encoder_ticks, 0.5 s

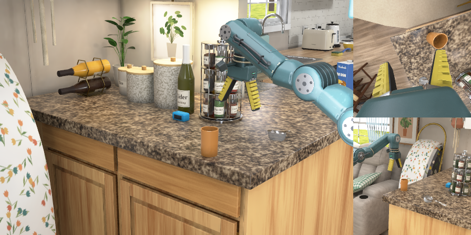R joints -83 25 83 10 0 -113 83, 117 487 1120, 1 9 -100, 0 100 9, 92. Torso joints 431. Base. Camera -1059 -300 1473, 72 64 -27, 66 -75 0
1100,2330,2994,2159,2050,765,2998,92,431,0,0,2048

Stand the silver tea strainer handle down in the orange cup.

1132,2273,3012,2192,1985,818,2541,92,431,0,0,2048
